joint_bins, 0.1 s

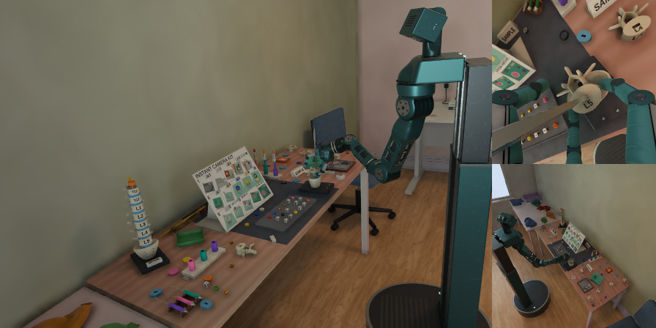R joints 48 18 96 55 -64 120, 532 -293 116, 56 -7 -83, -82 -17 -54, 72, tips 0 -53 152, 48 28 153, -21 12 154. Torso joints 610. Base. Camera 169 1518 841, 36 -87 -33, -93 -34 -12

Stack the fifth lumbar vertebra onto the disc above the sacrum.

128 128 128 128 128 128 169 128 128 128 128 128 128 125 129 127 128 128 128 128
